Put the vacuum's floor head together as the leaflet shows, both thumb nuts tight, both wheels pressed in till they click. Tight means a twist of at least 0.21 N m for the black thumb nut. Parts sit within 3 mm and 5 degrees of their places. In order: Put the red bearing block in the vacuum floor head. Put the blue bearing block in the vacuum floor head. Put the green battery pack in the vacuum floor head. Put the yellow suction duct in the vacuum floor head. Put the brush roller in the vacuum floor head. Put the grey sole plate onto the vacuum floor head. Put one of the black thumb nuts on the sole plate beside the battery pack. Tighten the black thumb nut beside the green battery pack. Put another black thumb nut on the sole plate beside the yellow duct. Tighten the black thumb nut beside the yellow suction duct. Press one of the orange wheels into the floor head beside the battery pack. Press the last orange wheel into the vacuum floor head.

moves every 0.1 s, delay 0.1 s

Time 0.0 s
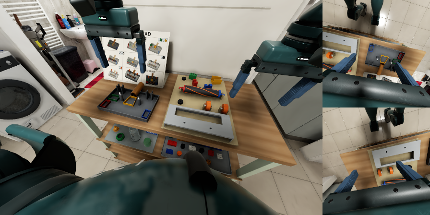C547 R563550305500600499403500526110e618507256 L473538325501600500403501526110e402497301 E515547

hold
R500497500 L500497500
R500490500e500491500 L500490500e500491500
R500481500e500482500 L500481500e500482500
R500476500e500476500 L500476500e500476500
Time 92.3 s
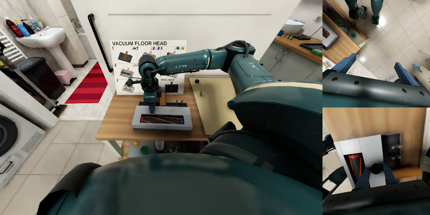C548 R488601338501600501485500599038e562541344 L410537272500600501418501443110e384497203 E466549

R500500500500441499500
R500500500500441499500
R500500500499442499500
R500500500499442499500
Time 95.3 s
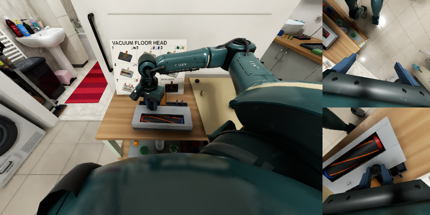C548 R488601338501600500411501545027e562540344 L410537272500600501418501443110e384497203 E466549

R501500500501559501500 Le499498500
R501500500501558501500e501498500
R500500500501558501500
R500500499501558501500
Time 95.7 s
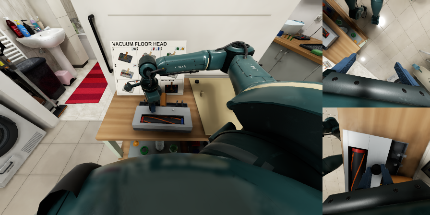C548 R488601338501600500474501597027e562541344 L410538272500600501418501443110e383497203 E466549

R501501499501558501500
R501501499501559501500
R501501499500559500500
R500501499500558500500e499500500
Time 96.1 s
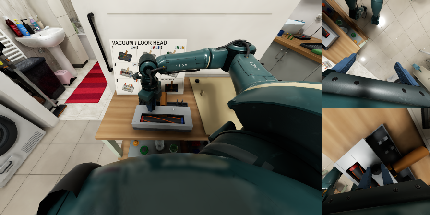C548 R488601338500600500554500584027e563541344 L411537272500600501418501443110e384497203 E466549

R500501498500558500500
R500501498500559500500
R500501498500558501500
R500501498500558501500e500500500
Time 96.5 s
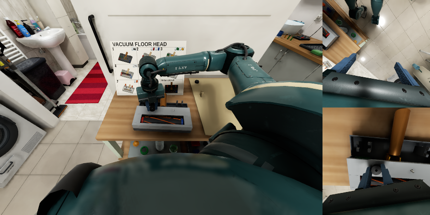C548 R488602338501600500599499516027e562543344 L410538272500600501418501443110e383497203 E466549

R500501498500558501500
R499501499500557501500
R499501499500549501500
R499501499500538501511
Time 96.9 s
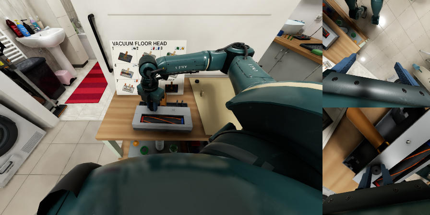C548 R488602338501600500579499438027e562543344 L410538272500600501418501443110e383497203 E466549

R499500499500522501500
hold
hold
R500500500500498500500
